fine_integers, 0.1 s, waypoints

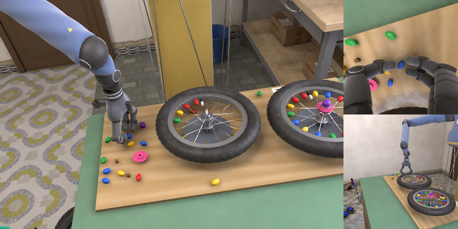R 568 -390 29, 0 1 -100, -90 43 0, 22, tips 0 -23 158, 15 21 160, -15 22 160. Camera 1359 -313 789, -74 9 -67, 22 97 -11
56755,-38951,2884,-16753,26497,28,2180,0,-2285,15848,1517,2139,16036,-1517,2151,15982

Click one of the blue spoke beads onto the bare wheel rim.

56781,-38906,2084,-16619,26539,41,2208,0,-2314,15862,1517,2150,16028,-1517,2163,15974
